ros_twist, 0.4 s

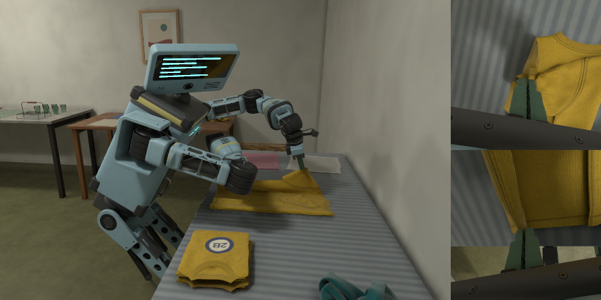R 258 84 841, 1 29 -96, 0 -96 -29, 2. L 615 88 924, 27 23 -93, 3 -97 -23, 2. Base. Camera 497 -1236 1388, -15 95 -29, 99 16 -1

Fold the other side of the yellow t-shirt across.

right_twist: {linear: {x: 0.002, y: -0.046, z: -0.017}, angular: {x: 0.22, y: 0.00, z: 0.00}}
right_gripper: {position: 0.001}
left_twist: {linear: {x: -0.001, y: -0.134, z: -0.044}, angular: {x: 0.13, y: -0.20, z: -0.02}}
left_gripper: {position: 0.001}
cmd_vel: {linear: {x: 0.000, y: 0.000}, angular: {z: 0.000}}
